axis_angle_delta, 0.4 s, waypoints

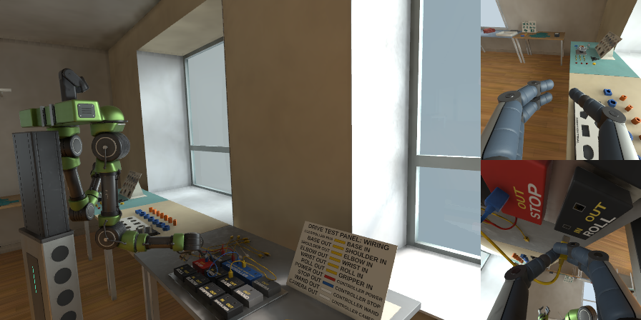R 376 -294 91, 14 68 -72, -96 -8 -26, 0, tips 0 -9 144, 12 -2 140, -12 15 146. L 466 638 423, 15 92 -35, 98 -19 -8, 24, tips 0 21 145, 12 -19 146, -12 -20 147. Base. Camera -547 -1362 719, 79 60 -11, 60 -80 -5

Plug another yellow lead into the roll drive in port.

right position: 0.0 0.0 -0.8; rotation: -0.95 0.30 0.03 0.6; gripper: 0.0; thumb: 0.0 0.5 -0.1; index: 0.0 0.5 0.3; middle: 0.0 -1.8 -0.7
left position: 0.0 0.0 0.0
base: 0.0 0.0 0.0
